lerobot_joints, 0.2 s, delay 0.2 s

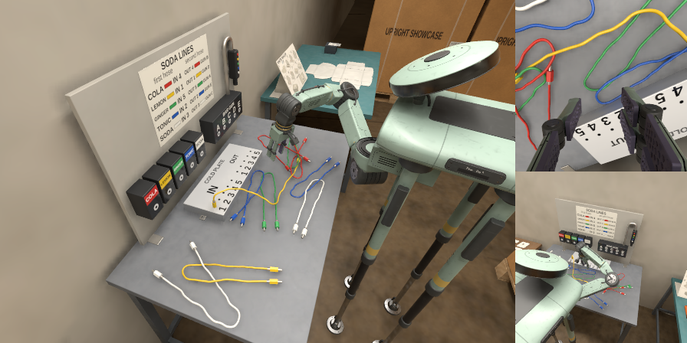R joints 55 110 -61 126 111 -101 94, 588 68 197, 20 -6 -98, 31 95 1, 44. Torso joints 618. Base. Camera 142 889 915, 41 -62 -66, -84 -54 -1
{"j1.pos": 55.2, "j2.pos": 109.8, "j3.pos": -60.7, "j4.pos": 125.8, "j5.pos": 111.1, "j6.pos": -100.9, "j7.pos": 94.4, "grip.pos": 37, "t1.pos": 618.4, "forward.pos": 0.0, "left.pos": 0.0, "turn_left.pos": 0.0}

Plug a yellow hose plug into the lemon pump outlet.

{"j1.pos": 63.3, "j2.pos": 111.0, "j3.pos": -65.4, "j4.pos": 129.7, "j5.pos": 115.2, "j6.pos": -96.0, "j7.pos": 125.5, "grip.pos": 42, "t1.pos": 617.8, "forward.pos": 0.0, "left.pos": 0.0, "turn_left.pos": 0.0}
